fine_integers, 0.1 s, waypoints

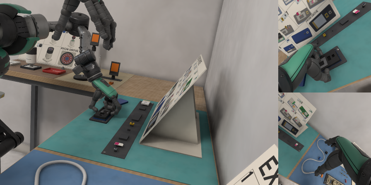R 480 -189 307, 0 0 -100, 100 0 0, 96, tips 15 -12 123, 21 106 124, 4 106 125, -13 107 122, -28 104 102. L 466 152 6, -1 -2 -100, -100 7 1, 32, tips 16 -14 109, 16 -79 108, 6 -43 74, -10 -41 65, -21 -39 59. Base. Camera 666 -713 359, -9 96 -27, 98 13 14
48020,-18880,30748,-22209,-22212,7,9600,1495,-1203,12306,2112,10564,12424,395,10632,12533,-1255,10667,12163,-2815,10435,10223,46584,15164,584,21253,-22770,120,3193,1566,-1431,10858,1569,-7917,10838,638,-4331,7364,-1019,-4088,6450,-2121,-3897,5857,0,0,0

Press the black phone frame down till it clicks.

48082,-18810,30692,-22211,-22213,4,9600,1492,-1200,12307,2113,10562,12425,393,10631,12533,-1256,10666,12164,-2815,10434,10224,46610,14966,1184,21335,-22764,85,3108,1617,-1450,10914,1623,-7815,10840,639,-4392,7325,-1019,-4036,6579,-2078,-3864,5971,-20,1,0
